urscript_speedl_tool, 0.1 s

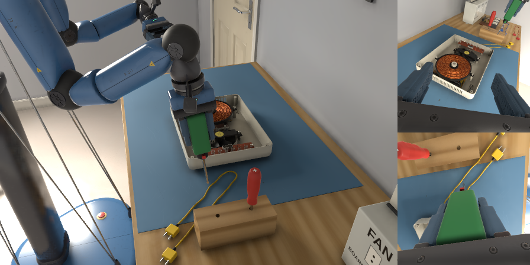R -14 453 636, 13 99 -2, -96 12 -24, 46. L -128 435 1223, 54 35 -77, -82 0 -57, 94. Base. Camera 690, -2 57 82, 100 3 0

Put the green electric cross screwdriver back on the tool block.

speedl(in_tool([0.139, -0.020, 0.020, -0.21, -0.06, 0.07]), a=5) # right
rq_move(156) # right
speedl(in_tool([0.000, 0.000, 0.000, 0.00, 0.00, 0.00]), a=5) # left
rq_move(0) # left
set_base([0.000, 0.000, 0.00])
